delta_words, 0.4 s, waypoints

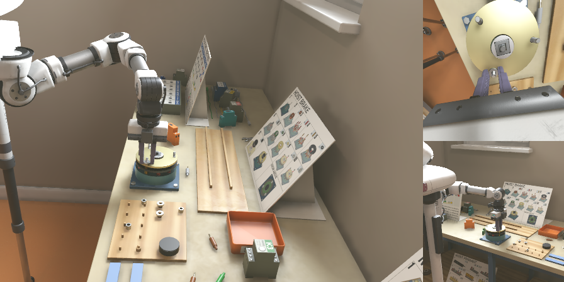R -130 593 1005, 0 100 0, 100 0 6, 20. Base. Camera 684, 5 45 89, 99 -11 0

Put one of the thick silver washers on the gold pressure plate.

R up 5 tipaway 0 open 6 B500500500
